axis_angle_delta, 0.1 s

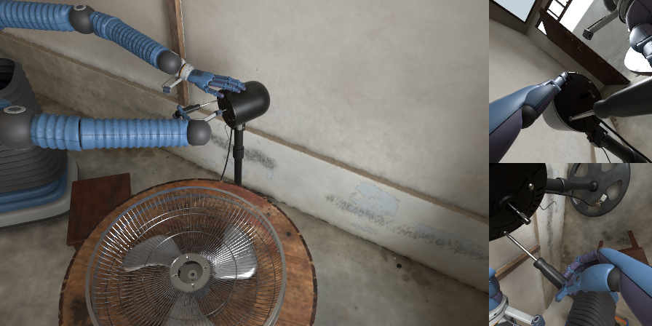R 865 -472 821, -19 98 6, 3 7 -100, 21, tips 14 25 145, 23 61 142, 6 61 143, -11 47 136. L 1015 -434 809, 49 -27 -83, -63 55 -55, 35, tips 62 -120 84, 24 -165 105, 2 -174 113, -19 -164 109. Camera 766 -1476 1616, 23 65 -73, 96 -29 5

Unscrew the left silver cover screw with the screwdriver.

right position: 0.2 0.0 -0.4; rotation: 0.62 0.41 -0.67 0.1; gripper: 0.7; thumb: 0.4 2.9 -0.3; index: -0.2 -1.7 -0.7; middle: 0.0 -1.0 -0.5; ring: 0.0 0.0 0.0
left position: 0.2 0.1 -0.4; rotation: 0.75 0.66 -0.05 0.2; gripper: 1.2; thumb: 0.0 -0.1 0.0; index: 0.2 2.2 2.2; middle: 0.0 2.3 2.1; ring: 0.2 2.5 2.2
